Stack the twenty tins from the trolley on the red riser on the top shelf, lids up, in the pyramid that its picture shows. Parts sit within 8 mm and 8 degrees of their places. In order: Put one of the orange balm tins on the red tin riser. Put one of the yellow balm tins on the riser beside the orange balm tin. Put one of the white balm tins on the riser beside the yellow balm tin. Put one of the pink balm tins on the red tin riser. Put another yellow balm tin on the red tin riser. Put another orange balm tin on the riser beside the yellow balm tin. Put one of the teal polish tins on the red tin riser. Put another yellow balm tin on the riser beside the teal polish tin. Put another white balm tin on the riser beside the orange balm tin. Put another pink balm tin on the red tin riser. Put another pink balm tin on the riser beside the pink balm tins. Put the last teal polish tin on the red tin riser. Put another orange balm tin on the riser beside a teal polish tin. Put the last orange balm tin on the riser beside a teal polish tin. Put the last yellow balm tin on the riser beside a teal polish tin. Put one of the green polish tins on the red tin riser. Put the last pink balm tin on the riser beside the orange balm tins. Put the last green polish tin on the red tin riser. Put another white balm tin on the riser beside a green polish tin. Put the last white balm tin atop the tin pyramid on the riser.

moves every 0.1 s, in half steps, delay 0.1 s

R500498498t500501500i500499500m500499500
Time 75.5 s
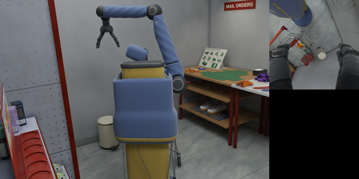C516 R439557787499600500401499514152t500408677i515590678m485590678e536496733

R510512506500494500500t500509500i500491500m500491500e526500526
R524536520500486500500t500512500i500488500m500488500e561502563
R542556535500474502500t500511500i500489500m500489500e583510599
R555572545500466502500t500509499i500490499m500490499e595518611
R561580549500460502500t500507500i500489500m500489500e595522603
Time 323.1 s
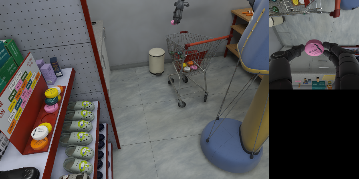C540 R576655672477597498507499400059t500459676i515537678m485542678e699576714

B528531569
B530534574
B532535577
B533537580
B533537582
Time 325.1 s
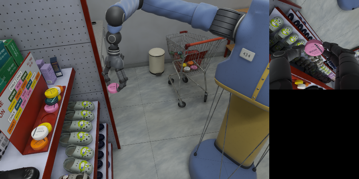C540 R456655449487597481583500444059t500459676i515537678m485542678e497577568

hold
hold
hold
hold
hold
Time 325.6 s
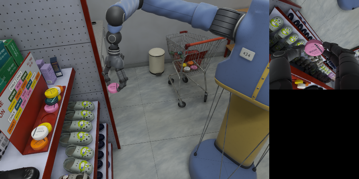C540 R456655450487597481583500444059t500459676i515537678m485542678e496577568

hold
R485490482e493480483
R462482463e485452463
R442474445e478446449
R433472438498500501500e475458441
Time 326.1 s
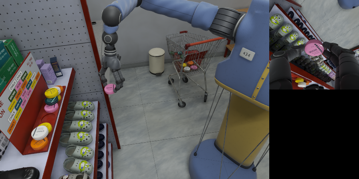C540 R448653443488597481583499444059t500459676i515537678m485542678e493568561

R422472434e471466432
R413470431497500503500e470470424
R412470429497500503500e471474419
R408472429497500503500e471478415
R406474429497500503500e471484410
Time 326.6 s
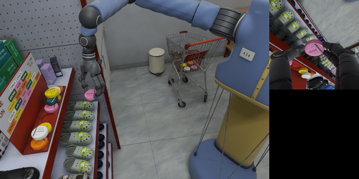C540 R425646425488597479583498444059t500459676i515537678m485542678e485559539

R405478432497500503500e473488410
R402482435497500503500e475490404
R399486441497500503500e477498402
R400494447e480504398
R402502452497500503500e482510400
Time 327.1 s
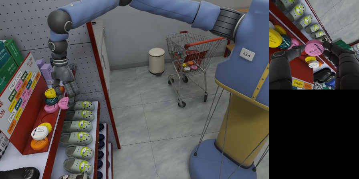C540 R400643411488597477583497444059t500459676i515537678m485542678e479556518

R413510463e485516407
R430518476
R452522487
R470524495
R487514501
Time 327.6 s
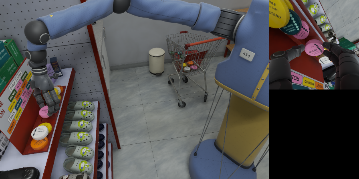C540 R380648404488596476583496445059t500459676i515537678m485542678e475558496

hold
hold
hold
hold
hold
R504498499
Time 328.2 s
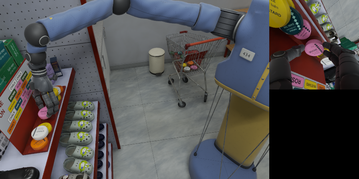C540 R379650404487596476583497444059t500459676i515537678m485542678e475560495

hold
R504496499
hold
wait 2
R503502497503500501500
R502508495505498502500
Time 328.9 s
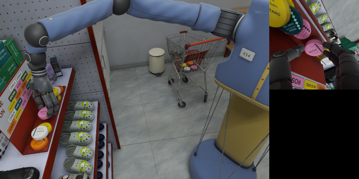C540 R378651403487596476583498444059t500459676i515537678m485542678e474560494

R502514495505498502500t500511498i500492499m500488497
R504514499504498500500
R504512500
R504508500
hold
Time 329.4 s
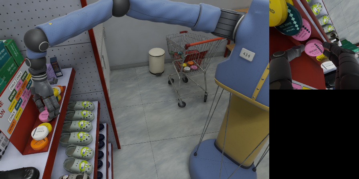C540 R378655403487597479584500446059t500458676i515537678m485542677e474561491

R504498500
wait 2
R504500500
R504504500
R503504501
R503502501
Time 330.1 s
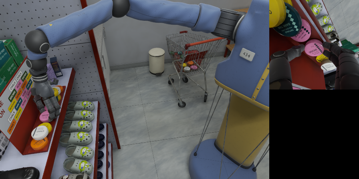C540 R378656403487597479584499446059t500458676i515537678m485542677e474562491

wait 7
Rt500506499i500496499m500494499
Rt500499500i500499500m500499500
Rt500499500i500502500m500502500
Rt500498500i500503500m500503500
Rt500497500i500504500m500504500
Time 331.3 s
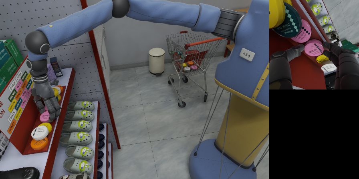C540 R378657403487597479584499446061t500456677i515537678m485542677e474562491

Rt500495500i500509500m500505500
Rt500496500m500502500
hold
Rm500500501
hold
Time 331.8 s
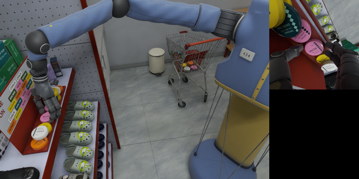C540 R378657403487597479584499446073t500452676i515547678m485547678e474562491

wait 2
R506476500
R511456500
R524436501
R548430507
R581442515e511468556
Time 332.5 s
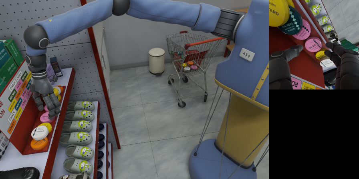C540 R381648403487597479584500446073t500452676i515547678m485547678e475557496

R607460527502500499500e513474577
R618482544503500497500e513490589
R616500555503500497500
R612514566505500496500
R609520571
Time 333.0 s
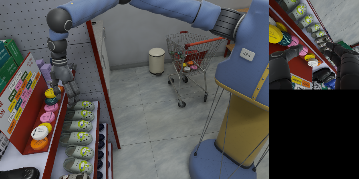C540 R409641413486597481584501445073t500452676i515547678m485547678e481554523

R606524574504498494500e520524595
R603526578e522524590
R602526580504500494500e524530589
R602528580e528534588
R595528577505500496500
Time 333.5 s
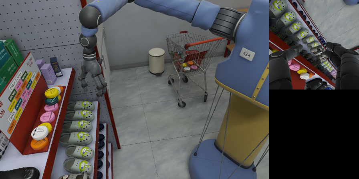C540 R436648433488598484584501445073t500452676i515547678m485547678e488561549

R587528573
R574524563e532518565
R558520550502500495500e529504551
R534508525e515504526
R514502508
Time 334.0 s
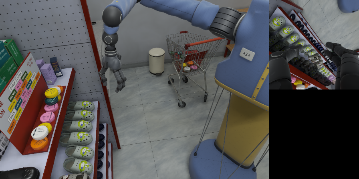C540 R454655448489598485584501445073t500452676i515547678m485547678e495565562

hold
hold
hold
hold
B499499498
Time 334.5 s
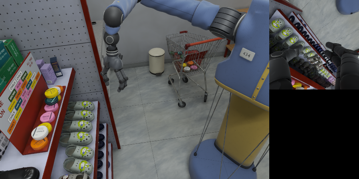C540 R456655449491599486584500445073t500452676i515547678m485547678e496565563

B496497492
B493493482
B488489472
B484485463
B480482454
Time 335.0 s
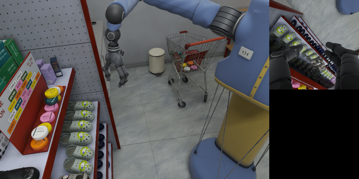C540 R457655467490599487580500440073t500452676i515547678m485547678e507565583

B476480445
B473477438
B471475432
B468473426
B465472422
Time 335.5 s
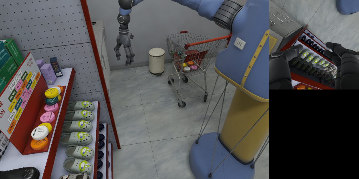C540 R471655529487599489565500424073t500452676i515547678m485547678e547565633

B464470418
B464470418
B463469417
B464471420
B465471420
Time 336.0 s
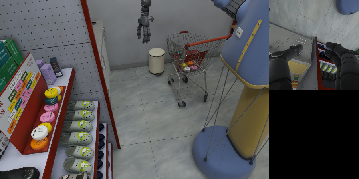C540 R511655606484598493539500408073t500452676i515547678m485547678e614565682

B466472423
B468474428
B471476435
B474478441
B478481449
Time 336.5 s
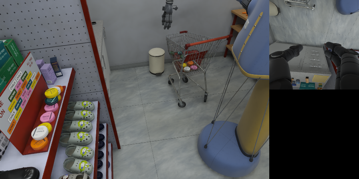C540 R564655660483598497514500401073t500452676i515547678m485547678e681565705

B482484458
B486487467
B490491476
B494495486
hold
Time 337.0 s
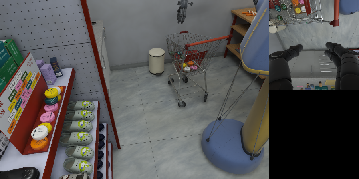C540 R592655680483598500501500400073t500452676i515547678m485547678e709565710

hold
hold
hold
hold
R519514516502492499500i500499500
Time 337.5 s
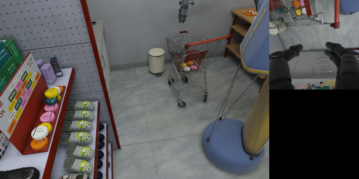C540 R594655681483599500500500400073t500452676i515547678m485547678e712565710

R532536533503482497500
R545556549503474497500
R553566559503466497500
R560574567504460494500
R564580570506454493500e548542503
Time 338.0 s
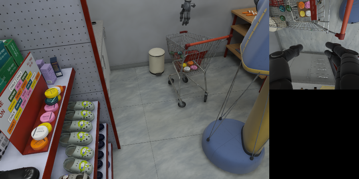C540 R605668693486599498523501403073t500452676i515546678m485547678e723577712

R561582568506450493500
R559580567504448494500
R560584567503446492500
R559586567503444492500
R557590568502440493500
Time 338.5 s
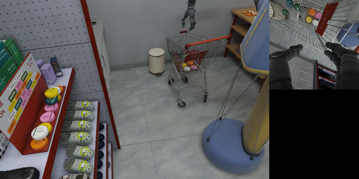C540 R620689709493600496561501421073t500452676i515546678m485547678e731584712

R555592564502440493500e503514501
R552594561500440496500e492506501
R549596558500440496500e477508502
R543600554498440494500e464508506
R538606547496440495500e446508506
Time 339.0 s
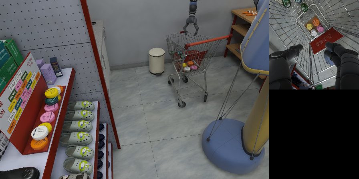C540 R635716727502600493594495465073t500452676i515546678m485547678e731588712

R529612542496440495500e427510505
R522614534497442497500e415516503
R517614526495444498500e406524500
R515618518493446498500
R514622508493450498500
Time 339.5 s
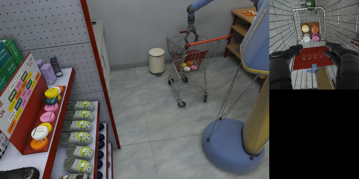C540 R643747738512599490598490519073t500452676i515546678m485547678e711591714

R515620494493452498500e401556489
R518618476493454498500e412560485
R523614459494460500500
R528612446494472502500
R531604441496484501500
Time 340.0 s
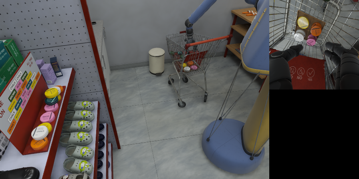C540 R648780735519597488581492559073t500452676i515546678m485547678e688605712

R530596445500492500500
R525586454501498502500
R518570469
R512552482e500558489
R507526491e506540493
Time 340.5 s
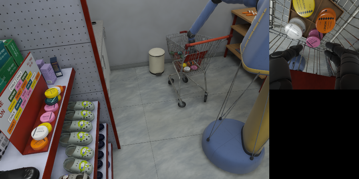C540 R654805723520597488576493565073t500452676i515546678m485547678e681622708

R505506496e503520497
Re497510497
hold
R499498498500500500500
R500510496497500497500e492530490
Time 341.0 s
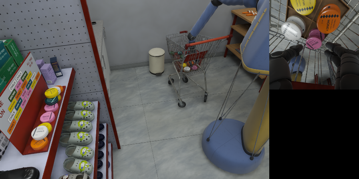C540 R655809722519597488576493565073t500452676i515546678m485547678e683626708

R502524493496500495500e488550485
R503534492496500495500e491560482
R504534494e498558484
R505528496e497548486
R506522498500500500500e497536486
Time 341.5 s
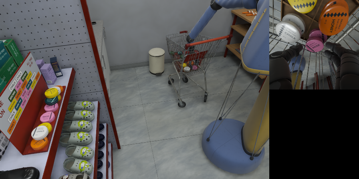C540 R656817721522596485576493565073t500452676i515546678m485547678e682637705

R503510497e496526491
hold
Ri500501500
hold
hold
hold
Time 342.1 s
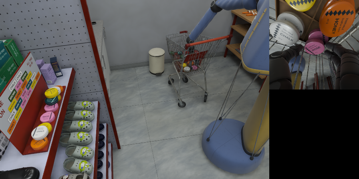C540 R656819721522596485576493565073t500452676i515547678m485547678e682639704

R503498501
R503498503
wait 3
Rt500505500i500495500m500495500
hold
Rt500505500m500495500
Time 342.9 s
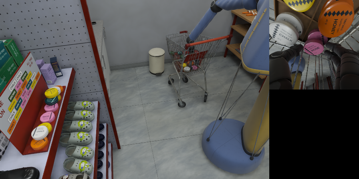C540 R656819721522596485576493565070t500453677i515546678m485545678e683639704

Rt500505500i500495500m500495500
Rt500501500i500495500m500494500
Ri500495500m500499500
Rt500499500i500495500
Ri500495500
